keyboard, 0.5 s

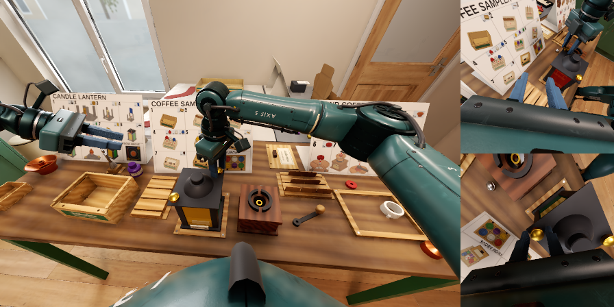R -35 333 316, 0 100 0, -50 -1 -87, 32. L -303 242 333, 76 55 34, 40 0 -92, 36. Base. Camera 500, 0 65 76, 100 0 0

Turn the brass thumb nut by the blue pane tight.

R> f1 x32
